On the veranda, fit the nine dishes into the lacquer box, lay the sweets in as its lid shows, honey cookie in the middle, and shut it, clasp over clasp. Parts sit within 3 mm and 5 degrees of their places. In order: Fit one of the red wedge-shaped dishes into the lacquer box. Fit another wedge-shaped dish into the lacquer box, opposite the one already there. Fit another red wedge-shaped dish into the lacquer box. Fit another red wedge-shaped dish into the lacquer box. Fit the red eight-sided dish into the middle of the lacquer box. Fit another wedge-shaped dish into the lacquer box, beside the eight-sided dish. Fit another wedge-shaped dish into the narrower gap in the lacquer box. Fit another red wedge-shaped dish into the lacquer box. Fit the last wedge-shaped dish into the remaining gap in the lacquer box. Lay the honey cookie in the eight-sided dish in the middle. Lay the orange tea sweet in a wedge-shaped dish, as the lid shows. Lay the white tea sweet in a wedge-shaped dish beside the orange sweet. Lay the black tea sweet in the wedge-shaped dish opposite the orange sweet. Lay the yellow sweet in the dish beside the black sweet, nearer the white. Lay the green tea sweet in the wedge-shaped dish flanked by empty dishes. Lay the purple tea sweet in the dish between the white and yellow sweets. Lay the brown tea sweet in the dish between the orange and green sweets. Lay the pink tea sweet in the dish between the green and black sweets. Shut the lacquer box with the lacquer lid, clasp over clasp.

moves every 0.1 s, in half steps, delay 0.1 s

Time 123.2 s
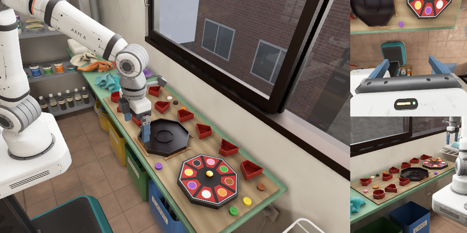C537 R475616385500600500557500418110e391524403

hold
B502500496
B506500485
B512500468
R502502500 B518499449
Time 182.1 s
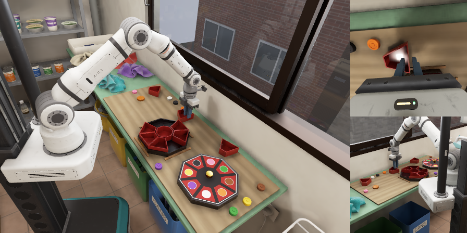C537 R528682492499600499555500416020e468563457

R500506500
hold
hold
hold
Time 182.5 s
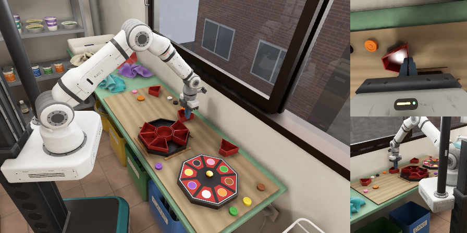C537 R528684492499600499555500416002e468564457

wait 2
R500484500
R500466500
R500440500
R497428494
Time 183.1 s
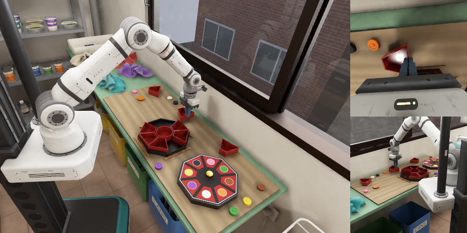C537 R528680492499600499555500416002e467562456

R493434473
R487452447
R481474415
R475490392
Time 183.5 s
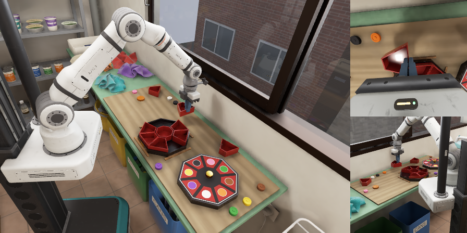C537 R526668485500600500555500416002e462554451

R472498380
R471500378
R471500378
R471500376
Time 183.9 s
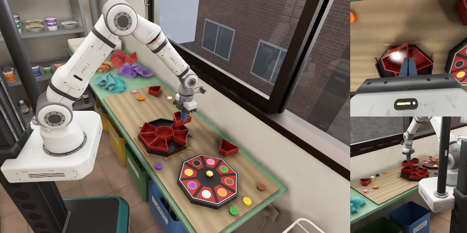C537 R520668461499600500555500416002e458545439

R474504382498502500500
R475510392
R481516417
R486516443
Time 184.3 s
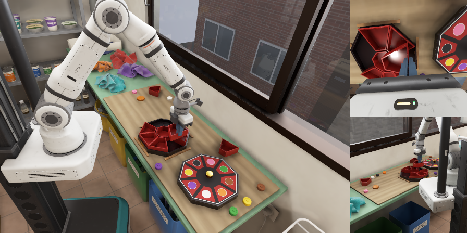C537 R513669436499600500554500416002e455540425

R493512471
R497508488
hold
hold
